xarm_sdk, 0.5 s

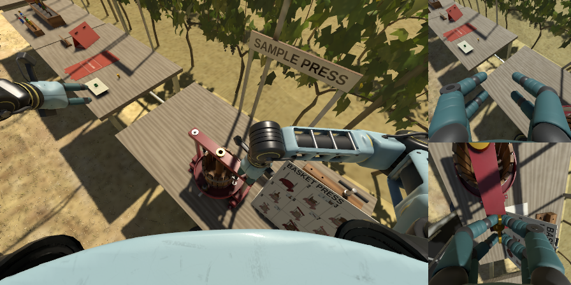R 304 -136 321, 6 -9 -99, 57 -82 11, 0, tips 19 -8 130, 19 7 130, -19 7 130, -19 -8 131. L 522 400 479, 77 0 -64, 0 -100 0, 40, tips 19 28 131, 19 -28 131, -19 -28 131, -19 28 131. Base. Camera 121 -2 825, 52 -3 -86, -5 -100 0
right.set_servo_cartesian([303.9, -135.7, 320.6, 173.8, -0.2, 34.7])
right.set_gripper_position(0)
right.move_thumb(19.0, -8.1, 130.1)
right.move_index(18.6, 7.4, 130.2)
right.move_middle(-18.6, 7.4, 130.3)
right.move_ring(-18.6, -8.0, 130.6)
left.set_servo_cartesian([521.8, 400.1, 479.4, -179.7, -49.9, 0.0])
left.set_gripper_position(301)
left.move_thumb(18.5, 27.7, 131.2)
left.move_index(18.6, -28.0, 131.0)
left.move_middle(-18.6, -28.0, 131.0)
left.move_ring(-18.6, 28.0, 130.9)
base.move(0.0, 0.0, 0.0)

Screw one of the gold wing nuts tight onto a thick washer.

right.set_servo_cartesian([304.0, -135.5, 316.1, 173.6, -0.3, -15.2])
right.move_thumb(19.0, 5.8, 123.0)
right.move_index(18.6, -13.2, 118.9)
right.move_middle(-18.6, -13.6, 118.3)
right.move_ring(-18.6, 14.7, 118.2)
left.set_servo_cartesian([521.7, 399.8, 479.6, -179.7, -49.9, 0.0])
left.set_gripper_position(303)
left.move_thumb(18.5, 27.2, 131.1)
left.move_index(18.6, -28.2, 131.0)
left.move_middle(-18.6, -28.3, 131.0)
left.move_ring(-18.6, 28.3, 130.9)
